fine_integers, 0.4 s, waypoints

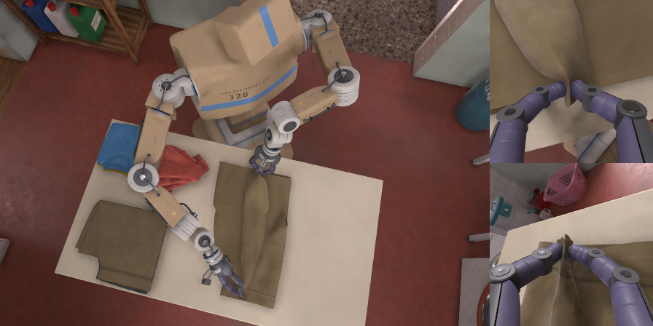R 711 -362 54, 89 12 -44, -29 -62 -73, 1, tips 0 -15 145, 0 3 144. L 362 -104 71, 14 -31 -94, -76 -64 10, 0, tips 0 6 144, 0 -10 146. Base. Camera 614 -295 1263, -24 13 -96, 44 90 0
71123,-36188,5418,-20922,9214,-12114,140,0,-1470,14473,0,330,14417,36169,-10392,7108,26248,-11990,3799,19,0,630,14448,0,-1049,14551,0,0,0

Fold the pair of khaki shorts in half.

72640,-34346,5431,-20906,9226,-12124,0,0,1294,12917,0,-3279,11700,36157,-10396,7124,26248,-11992,3808,0,0,-1987,12775,0,2957,11768,-1366,-1749,2
